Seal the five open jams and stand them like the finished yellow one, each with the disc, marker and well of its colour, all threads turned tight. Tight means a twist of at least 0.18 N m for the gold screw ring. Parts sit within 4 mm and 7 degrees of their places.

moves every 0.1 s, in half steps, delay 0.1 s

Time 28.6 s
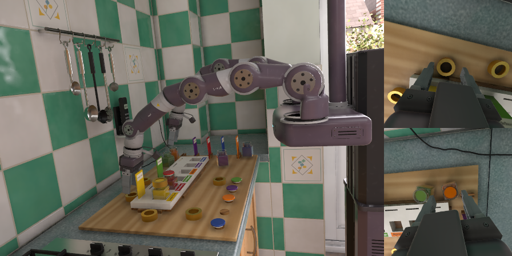C509 R467581616475597505519500598065e538494584 L434596505482598505525500597067e504508483

R503506503
hold
R501496496500500500500
hold
hold
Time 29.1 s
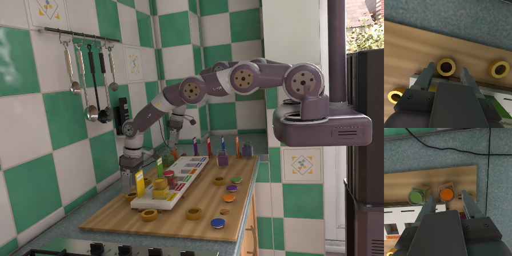C509 R468582616475597505519500598065e538495585 L434596505482598505525500597067e504508483

hold
hold
R503498497
R503498495
hold
R503496497
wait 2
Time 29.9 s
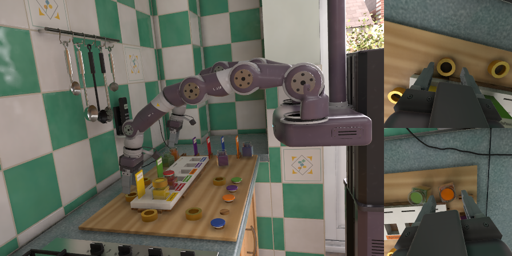C509 R467582616474597505519500598065e538495585 L434596505482598505525500597067e504508483

R501508497500496500500
R499520496500492500500
R497534497500490500500
R497542497498490501500
R499542496
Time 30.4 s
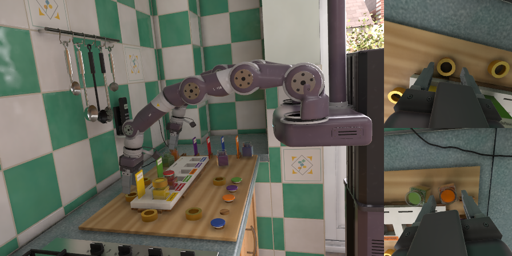C509 R466588615475597503513500599065e537503585 L434596505482598505525500597067e504508483

R501536497500498500500
R503520497
R503506497501500502460
R503500497501500502460
R504498499500500500460
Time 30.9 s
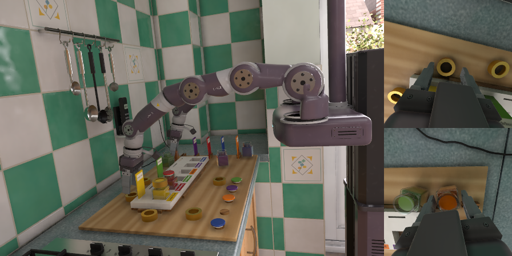C509 R466595615474597502511501599050e536508585 L434596505482598505525500597067e504508483

R504498499500500500490
R504498499500500500490
R504490499500500500490
R503478497
R504450492
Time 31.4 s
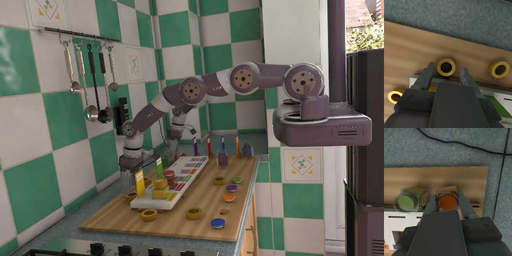C509 R466594615475597502511501599049e537508586 L434596505482598505525500597067e504508483

R508424480
R511406458502502499500
R517404436500506500500
R522414408500506500500
R527434390499508498500
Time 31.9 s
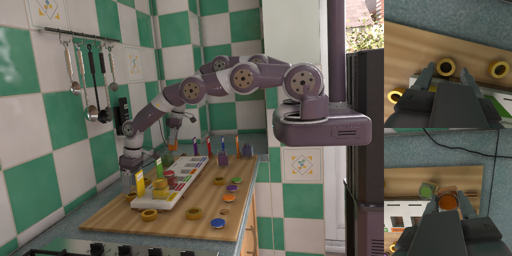C509 R469574605474596503514501599049e539480577 L434596505482598505525500597067e504508483

R530460381499508498500
R531484378499508498500
R531504378498508501500
R531520378498510501500
R530540381499510498500
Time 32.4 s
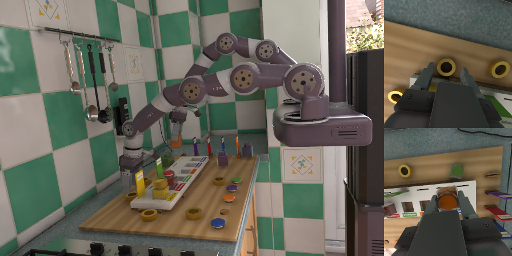C509 R477569574474596506522500597049e543466559 L434596505482598505525500597067e504508483

R528556387500508500500
R525560405498506501500
R521554430498504501500
R513536458
R508518480
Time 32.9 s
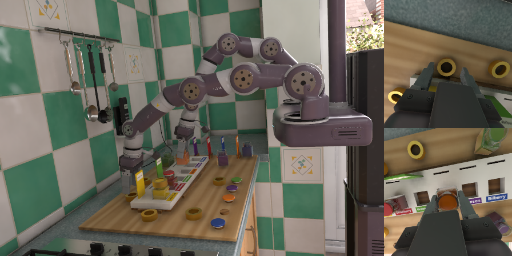C509 R483583550475596508529500596049e539472546 L434596505482598505525500597067e504508483

R506504492
hold
R502496499500502500500
hold
R503498501500500500500
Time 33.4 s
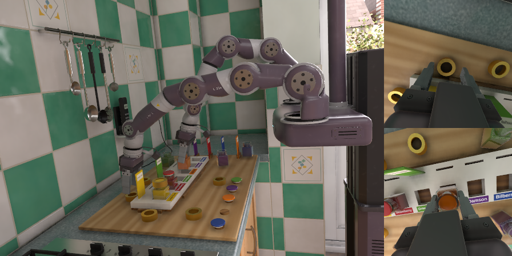C509 R483584548475597508529500596049e539473546 L434596505482598505525500597067e504508483

hold
R504496499
R502496499 L504498499
R502504499 L505510496
R501512502500498500500 L504524494
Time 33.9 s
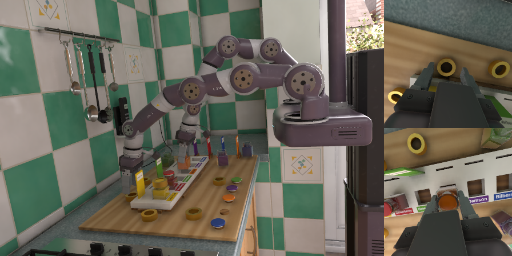C509 R483585549475597507529500596049e539473546 L434596505482598505525500597067e504508483

R501514502 L504534494
R502514499 L503538497
R504516499 L504524499
R504518499 L504508501501500502460
R504516501e486514503 L504500501500500500460e498506501
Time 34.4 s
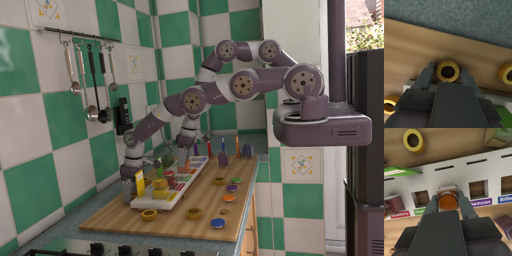C509 R483590549475597507528500596049e537477546 L434605504482598505525500597052e504516483

R504512501 L504498499500500500460
L504498499500500500490
R502500499 L504498499500500500490
L504498499500500500490
hold
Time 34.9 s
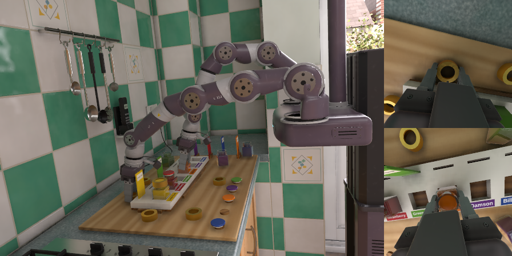C509 R483592549475597507528500596049e536478546 L434605504482598505525500597050e503516483

hold
hold
hold
hold
R503500501
hold
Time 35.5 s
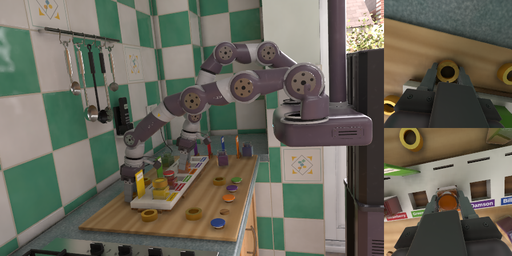C509 R483592549475597507528500596049e536478546 L434605504482598505525500597050e503516483

hold
R503500501
R503502501500500500512 L504496501
L504490501
R501496502 L504474499
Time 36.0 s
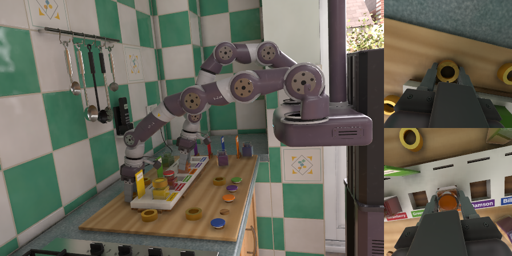C509 R483592549475597507528500596062e536479546 L434605504482598505525500597050e503516483

R503484501 L506448498
R504470501 L504426499
R503450501 L506414500
R499444509500502500500 L504408501
R491456524500504500500 L504408501
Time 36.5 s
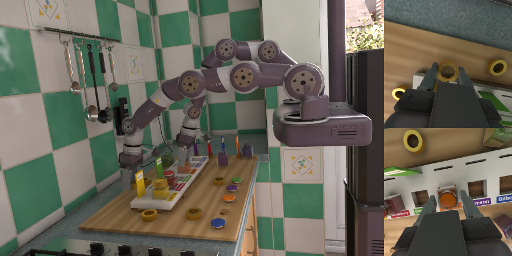C509 R483587549475597507528500596061e538474546 L434590504481598505525500597050e504501483

R482476546499508498500 L508416499499492498500
R469490571499512496500 L517432501501476496500
R461498593499516496503 L530452503502456493500
R455498606499518496500 L548474505503432491500
R454498610499520496500 L561490505503414489500
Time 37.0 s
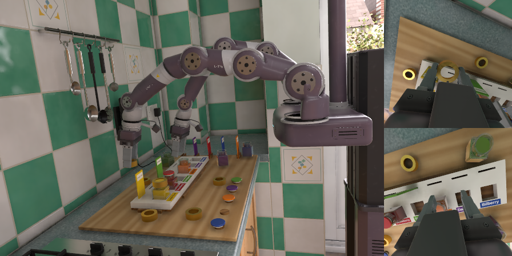C509 R476581564478597508537501593065e537474555 L437571504483598503508499600050e507485483

R454498608499520496500 L565496504501404491500
R459500598499518498500 L566500503499400492500
R467500578500514500500 L566500503498400494500
R477502556502510499500 L566506503497402497500
R487508532 L566514501493402498500
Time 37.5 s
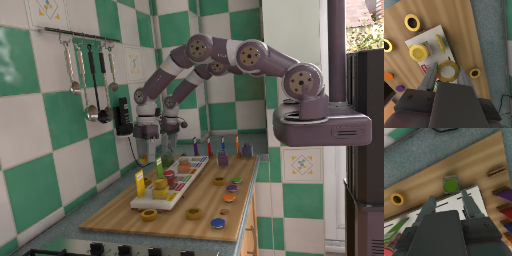C509 R463581592483598509552501585064e532493570 L455570506493599491422500563050e514475488

R496510512 L564526502492404501500
R501506504501502502500 L559536501492410503500
R502500499 L549538501493426504500
L532526500495452504500
L517514501496476501500
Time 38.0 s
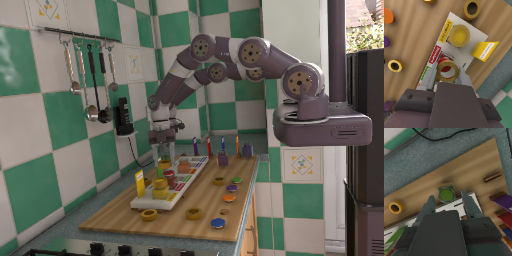C509 R462583595484598510554501584064e531496571 L470578507502598482401500490050e516477492

L508504499
L503500497500498500500
L501498497
hold
hold
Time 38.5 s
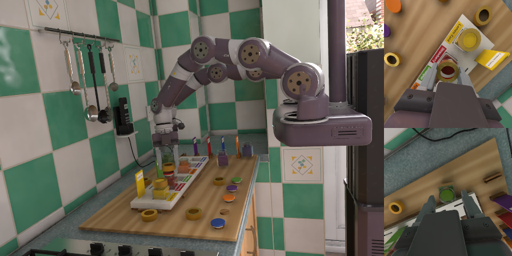C509 R462583595483598510554501584064e531496571 L471580507503598481401500483050e516478493

hold
R503496497 L501498497
hold
L503498497
R502496499
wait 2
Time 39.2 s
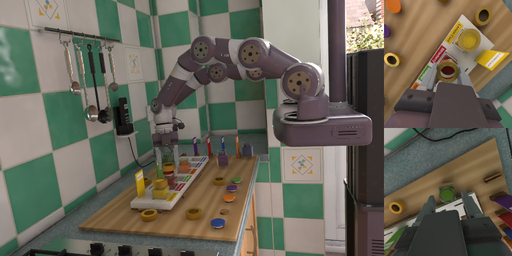C509 R461582595483598510554501584064e531496571 L471580507503598481401500483050e516478493

L501504497
L501512496
L501516496499500498500
L501514497
L501512497
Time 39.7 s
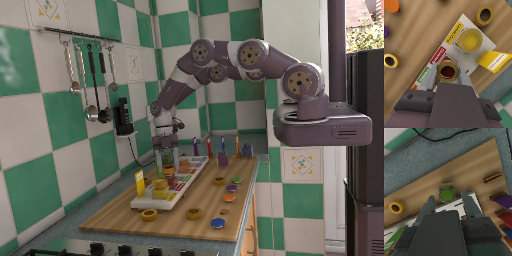C509 R461582595483598510554501584064e531496571 L471582506504598480401501483050e515480493

L501512497
L502508499
L502504499501500502500
hold
hold
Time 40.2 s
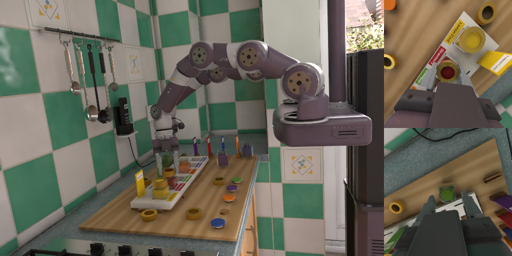C509 R462582595483598510554501584064e531496571 L471585506503598481401500483051e515482493

hold
L501500497500500500514
hold
hold
hold
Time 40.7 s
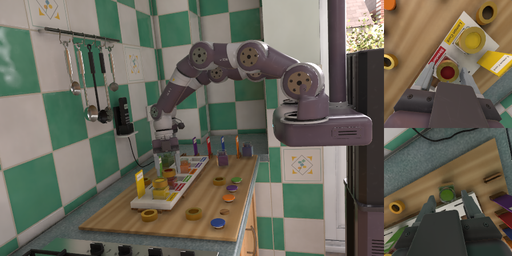C509 R461582595483598510554501584064e531496571 L470585506504598481401500483064e515482493

L504498499502492499500
L503498501507470502500
L503498501514450504500
L502500499517436507500
L500500500518430509500
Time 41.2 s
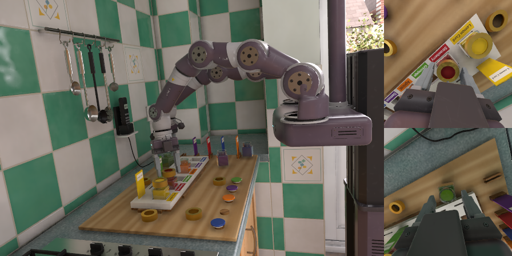C509 R461582595483598510554501584064e531496571 L471585507506599489409500458064e514481491

L500500500516436511500
L502500499511452509460
L502498499506476504460
L502498499501494502460
L502498499500500500490
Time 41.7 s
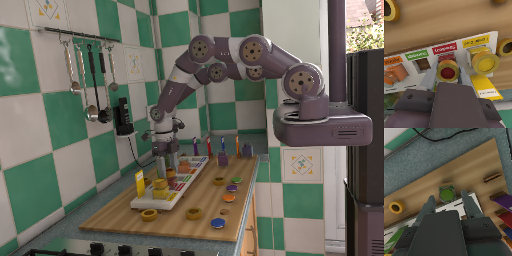C509 R462582595483598510554501584064e531496571 L470586507501600500435500424051e514478487

L502498499500514500490
L502498499501544502490
L502500499501576502500
L501500497500598500500
L501500497500608500500
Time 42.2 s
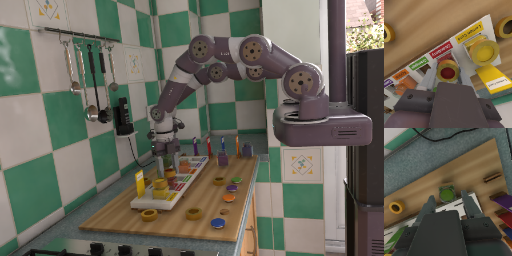C509 R462582595483598510554501584064e531496571 L470586507501600500410500456051e514478487

L501500497500612500500
L501500497501614502500
L501500497503614501500
L501500497500614500500
L502500499500614500500
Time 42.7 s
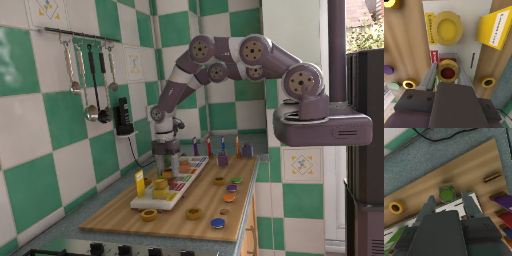C509 R462582595483598510554501584064e531496571 L470586507501600500417500556051e514478487

L502500499500614500500
L502500499500614500500
L502500499500614500500
L502500499500614500500
L502500499502614499500
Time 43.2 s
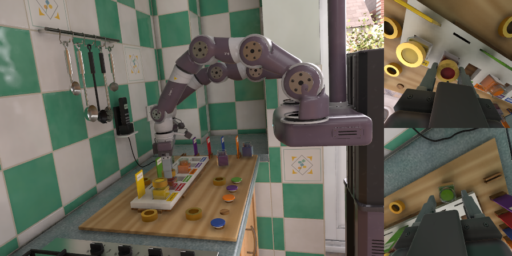C509 R462582595483598510554501584064e531496571 L470586507500600499520500598051e514478488

L502500499502614499500
L502500499500614500500
L502500499500614500500
L502500499500614500500
L504500499500614500500
